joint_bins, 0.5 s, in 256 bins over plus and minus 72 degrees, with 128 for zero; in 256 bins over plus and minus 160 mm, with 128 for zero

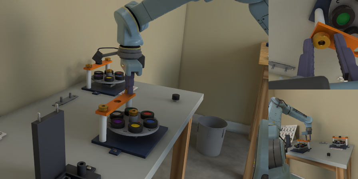R joints -55 48 -60 97 25 74 103, 563 165 112, 0 -1 -100, -61 79 -1, 28. Torso joints 506. Base. Camera 224 867 367, 39 -86 -32, -90 -43 5

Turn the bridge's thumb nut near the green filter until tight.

143 117 158 124 109 114 55 119 128 128 128 128
